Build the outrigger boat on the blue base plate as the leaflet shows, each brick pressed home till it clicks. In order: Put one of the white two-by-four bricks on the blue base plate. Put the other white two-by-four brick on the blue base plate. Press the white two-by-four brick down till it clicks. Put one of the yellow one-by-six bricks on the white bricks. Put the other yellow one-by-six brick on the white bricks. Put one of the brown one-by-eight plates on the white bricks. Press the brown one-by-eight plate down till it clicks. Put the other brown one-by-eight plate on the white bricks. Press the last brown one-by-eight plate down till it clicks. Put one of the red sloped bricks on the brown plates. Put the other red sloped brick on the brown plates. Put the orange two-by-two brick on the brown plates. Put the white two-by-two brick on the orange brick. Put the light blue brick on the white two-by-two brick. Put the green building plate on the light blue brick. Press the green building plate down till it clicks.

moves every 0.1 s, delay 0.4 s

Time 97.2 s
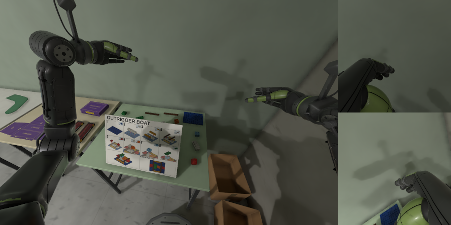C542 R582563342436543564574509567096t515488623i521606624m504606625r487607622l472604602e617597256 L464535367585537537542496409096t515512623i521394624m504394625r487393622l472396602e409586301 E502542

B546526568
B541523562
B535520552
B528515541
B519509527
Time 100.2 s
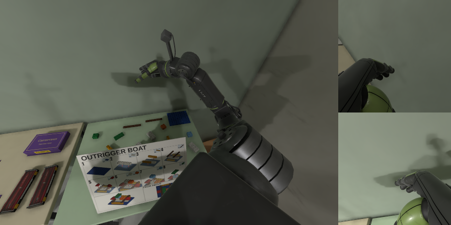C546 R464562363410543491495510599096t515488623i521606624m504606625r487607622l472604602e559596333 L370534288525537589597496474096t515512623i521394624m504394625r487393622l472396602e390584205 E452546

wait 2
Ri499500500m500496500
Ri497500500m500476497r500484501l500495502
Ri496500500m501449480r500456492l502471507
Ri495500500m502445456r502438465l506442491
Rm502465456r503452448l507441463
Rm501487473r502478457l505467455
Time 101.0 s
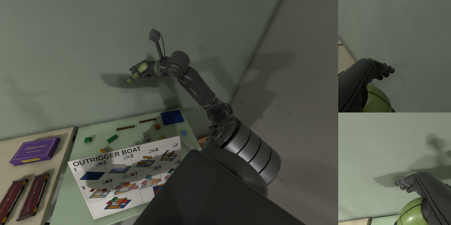C546 R461562362411543489493510599096t515488623i521606624m504604625r487606622l472604602e557596335 L369534285523537590597496477096t515512623i521394624m504394625r487393622l472396602e390584202 E450546

Rl501493466
Rm500499495r500500495l500500489
Rr500500498l501500498
Rr500500498l500500498
R500497498500500499500t500505502i500490502r500501497
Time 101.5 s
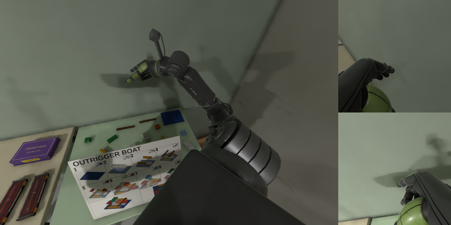C546 R461562362411543489493510599072t515488623i515605624m506544579r490540572l479538568e557596335 L369534285523537590597496477096t515512623i521394624m504394625r487393622l472396602e390584202 E450546

R499487497501504495500t500512502i500483502l500500498
R499478497501508490500t500511501i500484501
R499480495501512484500t500512500i500489500e472461528
R498489493500515480500t500509500i500496500e459465525
R497507491499516479500t500511500i500495500e464469518
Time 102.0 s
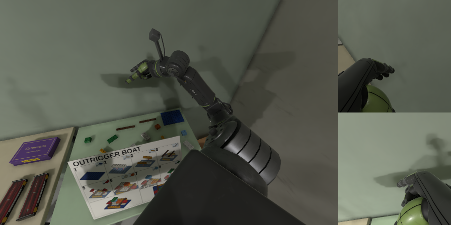C546 R461561362411545490493510599066t515490624i515600625m506544574r490540567l478539560e556592337 L369534285523537590597496477096t515512623i521394624m504394625r487393622l472396602e390584202 E450546

R496528491498516479500t500502500i500497500e477473511
R498544492498515480500t500512500i501485499m500500498r500500498l500500498e489476507
R499552493497513483500t500503500i500498500m501500500r500499500l501500500e495477505
R500555495496511486500m500500501e495483503
R499556496496510487500m500500501r500500501l500500501e493491503
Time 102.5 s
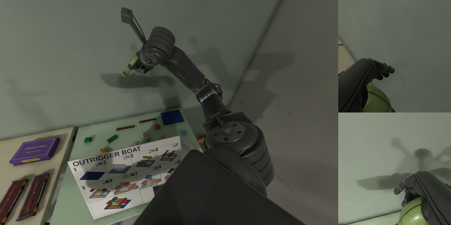C546 R460562360433574511525508597040t515508625i515584626m506544574r490541566l479539560e540574348 L369534285523537590597496477096t515512623i521394624m504394625r487393622l472396602e390584202 E450546

R498557496496508488500e489494502
R498556495496508489500e486495502
R499556495496508490500e484494502
R500556496495507491500e482494501
R500556497495507492500e478495500
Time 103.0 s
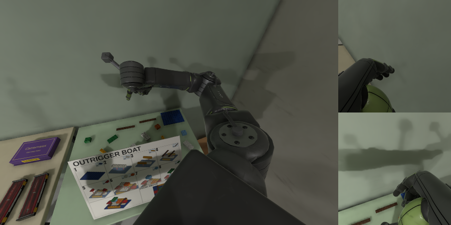C546 R459589358457588518545504589036t515512625i515581626m506544575r490540566l479539560e537566350 L369534285523537590597496477096t515512623i521394624m504394625r487393622l472396602e390584202 E450546

R500555498496507492500e476505498 L501499499
R500555498496506492500
R499555497495506492500
R499552498495506493500
R499547498496506493500
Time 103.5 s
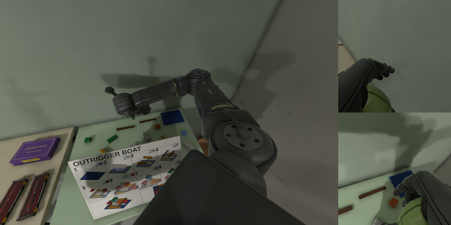C546 R459621356475596515558502581036t515512625i515581626m506544574r490540566l478539560e526565350 L369534285523537590597496477096t515512623i521394624m504394625r487393622l472396602e390584202 E450546

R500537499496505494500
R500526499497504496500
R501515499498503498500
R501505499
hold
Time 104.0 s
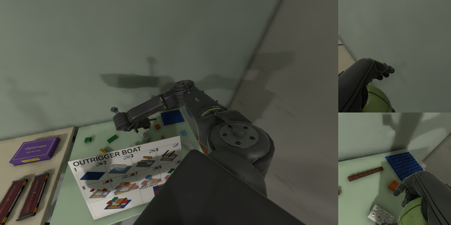C546 R459650355491599508568500574036t515512625i515581626m506544574r490540566l478539560e515577346 L369534285523537590597496477096t515512623i521394624m504394625r487393622l472396602e390584202 E450546

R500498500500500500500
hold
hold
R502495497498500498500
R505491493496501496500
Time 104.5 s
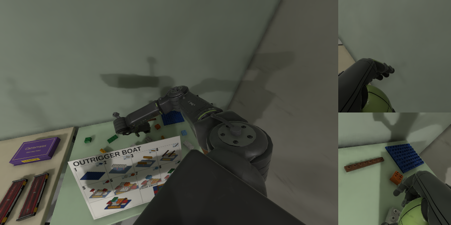C546 R459656355494600506570500571036t515512625i515581626m506544574r490540566l478539560e513579344 L369534285523537590597496477096t515512623i521394624m504394625r487393622l472396602e390584202 E450546

R511490487494502493500
R517494480491503491500e499496501
R518499477491503491500e497494501
R517503479492502492500e494495500
R513506485493502493500e493496499
